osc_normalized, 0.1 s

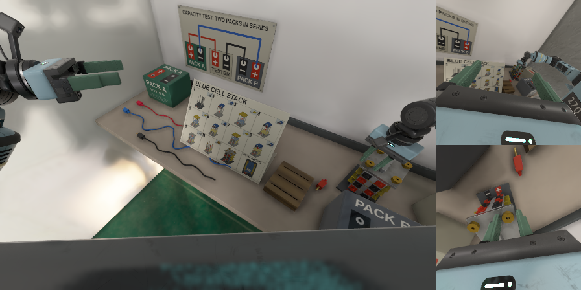R 424 -517 147, 2 1 -100, 86 52 2, 33. L 455 192 457, 32 -94 -7, -92 -33 23, 110. Base. Camera 95 -3 636, 66 -2 -75, -4 -100 0

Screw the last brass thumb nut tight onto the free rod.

[-0.004, 0.002, 0.003, -0.010, -0.011, 0.053, 0.40, 0.000, 0.000, 0.000, 0.000, 0.000, 0.000, -1.00, 0.000, 0.000, 0.000]
